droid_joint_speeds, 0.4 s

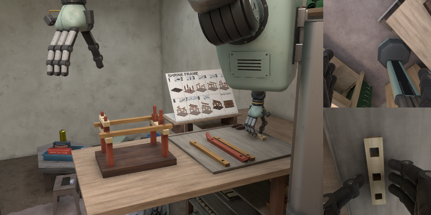R joints 100 106 -146 86 -43 0 20, 172 -669 38, 0 0 -100, 62 78 0, 34, tips 0 -27 145, 23 25 147, 0 25 147, -23 25 147. L joints -15 138 28 121 -67 41 -121, 429 314 486, 0 0 -100, 0 -100 0, 126, tips 0 76 145, 23 -74 147, 0 -74 147, -23 -74 147. Torso joints 927. Base. Camera -117 880 559, 47 -85 -24, -88 -48 -3

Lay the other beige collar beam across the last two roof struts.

[-0.35, -0.22, -0.02, -0.02, 0.34, 0.13, 0.22, 0.73, 0.000, 0.000, 0.000, 0.000, 0.000, 0.000, 0.000, 0.000, 0.000, 0.000, 0.000, 0.000, 0.00, 0.00, 0.00, 0.01, 0.00, 0.00, 0.00, 0.00, 0.000, 0.000, 0.000, 0.000, 0.000, 0.000, 0.000, 0.000, 0.000, 0.000, 0.000, 0.000, 0.001, 0.000, 0.000, 0.000]
